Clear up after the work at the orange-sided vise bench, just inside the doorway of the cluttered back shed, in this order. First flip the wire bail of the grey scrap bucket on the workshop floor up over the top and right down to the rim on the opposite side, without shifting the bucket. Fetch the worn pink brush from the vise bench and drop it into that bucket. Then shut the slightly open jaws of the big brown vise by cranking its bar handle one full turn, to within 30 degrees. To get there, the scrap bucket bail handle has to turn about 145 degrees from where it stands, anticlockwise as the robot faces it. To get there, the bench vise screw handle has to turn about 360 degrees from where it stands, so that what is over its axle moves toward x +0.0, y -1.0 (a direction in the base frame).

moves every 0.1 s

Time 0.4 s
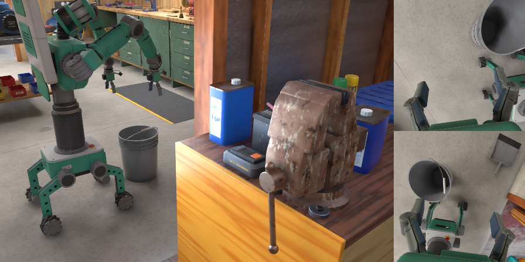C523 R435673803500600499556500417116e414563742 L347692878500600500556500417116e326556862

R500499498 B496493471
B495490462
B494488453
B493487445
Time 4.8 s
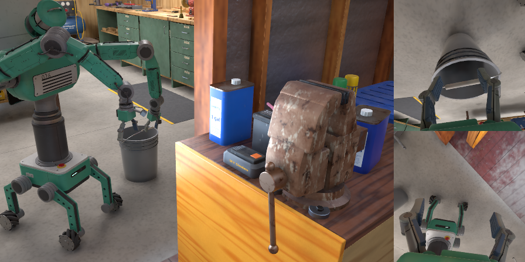C523 R421673638500600500461500408116e358563621 L424738810477594523428500430071e423601785

L497518501
L499505500
hold
hold
hold
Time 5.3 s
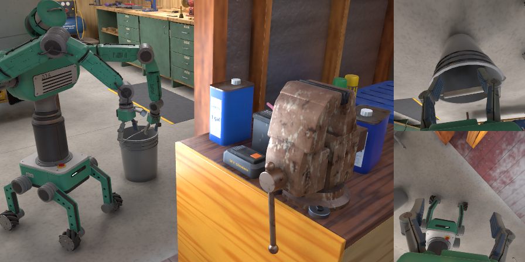C523 R421673638500600500461500408116e358563621 L424741810477594524429500430071e423606785

hold
L499497500
L499496499
L499496499
hold
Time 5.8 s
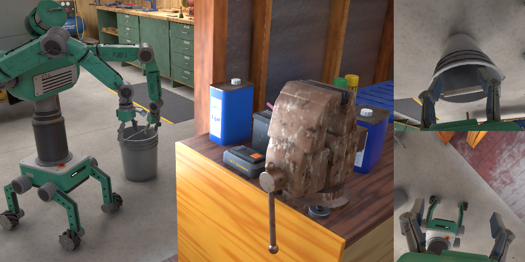C523 R421673638500600500461500408116e358563621 L423740810477594524429500430071e424606784

hold
L492500507
L485500514
L481494517498500498500
